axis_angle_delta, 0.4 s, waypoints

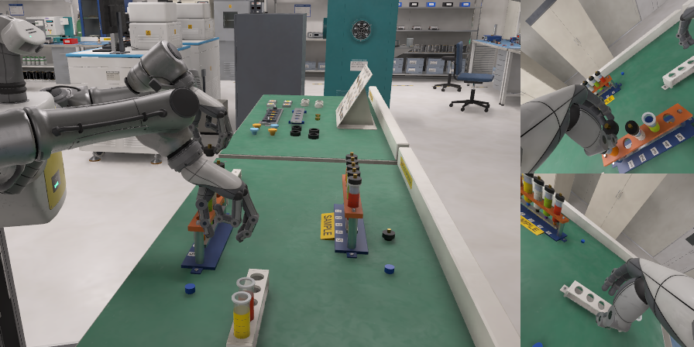R 500 -444 173, -1 0 -100, 94 -33 -1, 41, tips 14 22 134, 26 79 135, 7 80 135, -11 44 71. L 510 -111 240, 0 1 -100, -95 32 0, 24, tips 15 -30 134, 26 -70 135, 7 -70 135, -11 -46 60. Base. Camera 397 -1249 567, 19 92 -33, 98 -21 0

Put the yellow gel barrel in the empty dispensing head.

right position: -0.1 -10.2 -2.0; rotation: -0.08 -0.85 -0.51 0.4; gripper: 4.2; thumb: 0.0 0.0 0.0; index: 0.0 0.0 0.0; middle: 0.0 0.0 0.0; ring: 0.0 0.0 -0.1
left position: -1.8 -6.3 -1.5; rotation: -0.37 0.07 -0.92 1.2; gripper: 1.0; thumb: 0.2 -1.9 -0.6; index: -0.1 0.9 -0.3; middle: -0.1 1.0 -0.4; ring: 0.0 0.0 0.0
base: 0.0 0.0 0.0
